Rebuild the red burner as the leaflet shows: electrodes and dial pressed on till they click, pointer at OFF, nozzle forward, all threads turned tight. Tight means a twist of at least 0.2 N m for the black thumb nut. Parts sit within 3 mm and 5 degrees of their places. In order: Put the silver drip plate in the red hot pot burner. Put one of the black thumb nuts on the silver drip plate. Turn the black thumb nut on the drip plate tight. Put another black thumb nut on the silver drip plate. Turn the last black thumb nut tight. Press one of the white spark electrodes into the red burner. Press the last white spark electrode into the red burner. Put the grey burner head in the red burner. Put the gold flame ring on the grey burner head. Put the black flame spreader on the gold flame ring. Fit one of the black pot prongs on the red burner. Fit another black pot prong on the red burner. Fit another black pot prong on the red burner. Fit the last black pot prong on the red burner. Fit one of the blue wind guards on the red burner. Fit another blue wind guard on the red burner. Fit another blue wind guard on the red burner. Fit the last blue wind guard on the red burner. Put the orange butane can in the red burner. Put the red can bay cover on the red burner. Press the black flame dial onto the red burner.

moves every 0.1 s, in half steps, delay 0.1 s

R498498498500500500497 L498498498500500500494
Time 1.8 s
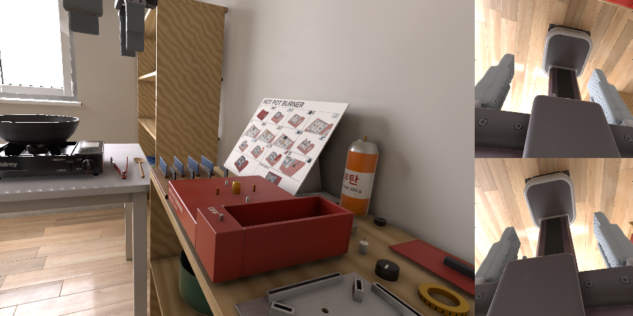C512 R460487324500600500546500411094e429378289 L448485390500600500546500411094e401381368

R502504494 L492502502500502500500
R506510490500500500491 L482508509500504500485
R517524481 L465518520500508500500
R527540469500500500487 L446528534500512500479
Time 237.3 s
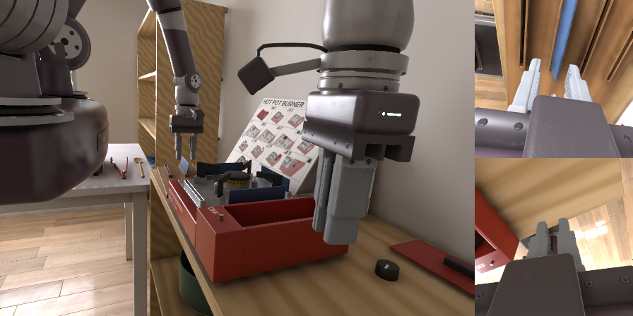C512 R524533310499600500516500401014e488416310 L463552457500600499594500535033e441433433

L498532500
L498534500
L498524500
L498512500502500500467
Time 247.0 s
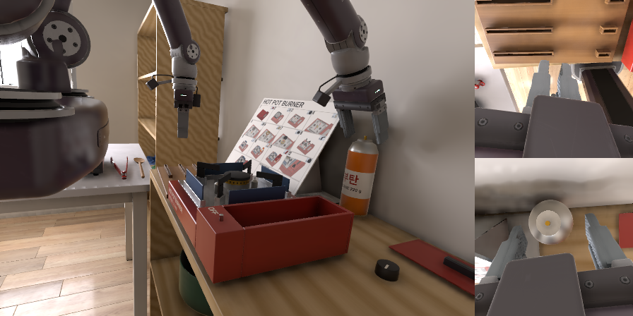C512 R577522409543587524550499413075e501445354 L463533449500600500516500401014e433419421

R515524513
R512518509
R508514506
R506510504
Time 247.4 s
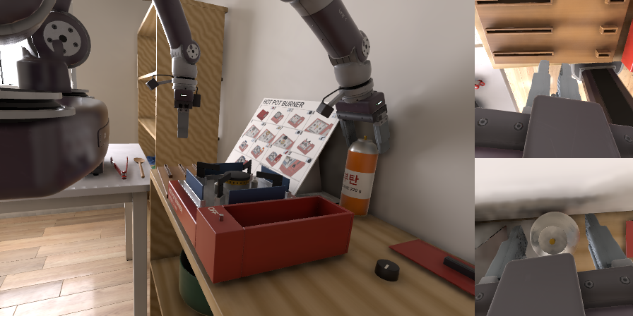C512 R580527412543587524550499413075e504453357 L462533449500600500516500401014e433419421

R506508504502500500460
R504504502502500500460
R500500498500500498460
R498498496500500498490
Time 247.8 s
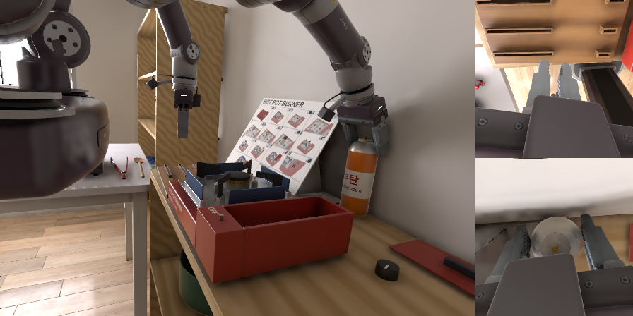C512 R581529413543587525550500413065e505457357 L462533449500600500516500401014e433419421

R498498496500500500490
R498490492500500500490
R495480484
R491468470
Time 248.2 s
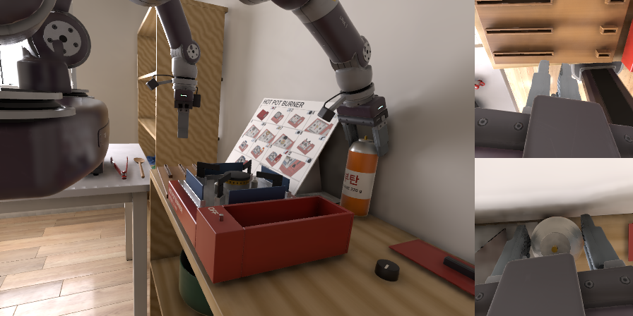C512 R581528412543587525550500413065e505456357 L463533449500600499516499401014e433419421

R484460453500500502500
R471448445498502506500
R463440444496504508500
R457436444496504510500
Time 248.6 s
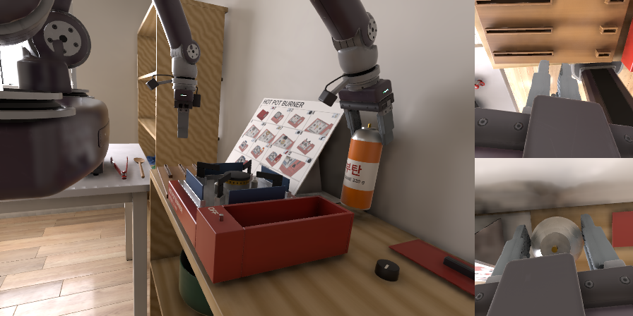C512 R577519403541588524549500413065e502443352 L463533449500600499516499401014e433419421

R453434444496504510500
R451438442494504510500
R449444440493504512500
R445452435493506514500
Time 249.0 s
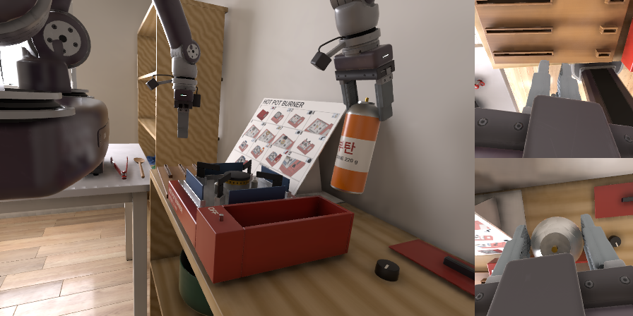C512 R566507390536591519547500412065e494428344 L462533449500600499516499401014e433419421

R441460431493506514500
R439470429491506514500
R441478429491506514500
R449500442493504512500
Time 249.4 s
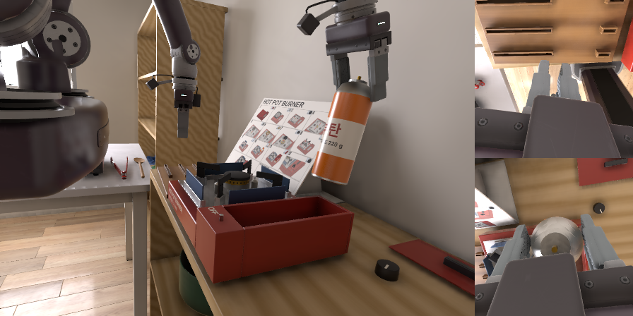C512 R554499376527595513543500410065e485417335 L462533449500600499516499401014e433419421

R462520456496504510500
R479526473
R490522490
R494514496
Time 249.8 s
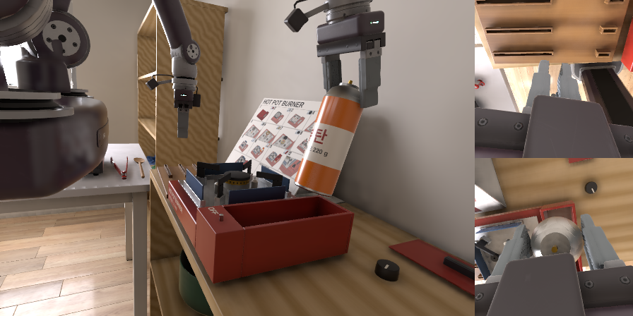C512 R547503368523597510541500409065e482414331 L463533449500600499516500401014e433419421

hold
hold
hold
R494496498502500494500
R490498496507500488500
